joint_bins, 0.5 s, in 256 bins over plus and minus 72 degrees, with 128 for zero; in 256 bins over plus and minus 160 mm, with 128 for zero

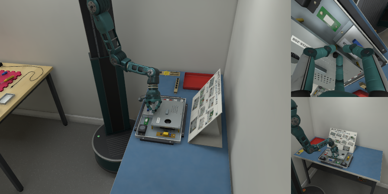R joints -39 10 81 -34 -72 -119, 415 196 69, -3 -2 -100, -95 30 2, 21, tips 0 -19 152, 16 9 151, -17 10 151. Torso joints 825. Base. Camera 1478 -142 1043, -76 21 -62, 30 95 -5

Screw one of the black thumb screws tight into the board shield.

138 120 139 167 151 57 33 128 131 128 125 126 129 125 130 129 128 128 128 128
